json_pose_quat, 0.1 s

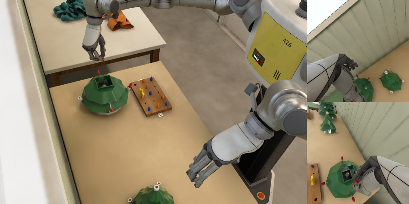R 635 -427 242, -29 -7 -95, 76 59 -28, 5, tips 17 39 134, 26 60 136, 7 60 135, -11 46 61. L 564 299 442, 0 0 -100, -100 0 0, 104, tips 9 10 133, 25 -112 135, 6 -113 135, -11 -113 131. Base. Camera 875 543 1059, -31 -59 -75, -91 41 6
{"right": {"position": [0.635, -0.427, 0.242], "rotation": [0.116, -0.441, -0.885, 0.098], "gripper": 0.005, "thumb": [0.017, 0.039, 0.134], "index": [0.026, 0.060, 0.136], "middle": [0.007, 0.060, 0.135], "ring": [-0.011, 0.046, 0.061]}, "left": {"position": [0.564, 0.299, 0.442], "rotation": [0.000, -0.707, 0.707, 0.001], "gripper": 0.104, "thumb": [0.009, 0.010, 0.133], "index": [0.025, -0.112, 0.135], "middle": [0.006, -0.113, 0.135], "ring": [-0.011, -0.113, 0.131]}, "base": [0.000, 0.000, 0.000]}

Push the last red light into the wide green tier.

{"right": {"position": [0.678, -0.420, 0.220], "rotation": [0.122, -0.510, -0.844, 0.111], "gripper": 0.000, "thumb": [0.018, 0.048, 0.131], "index": [0.024, 0.054, 0.134], "middle": [0.007, 0.057, 0.134], "ring": [-0.012, 0.047, 0.060]}, "left": {"position": [0.564, 0.300, 0.442], "rotation": [-0.001, -0.707, 0.707, 0.001]}}
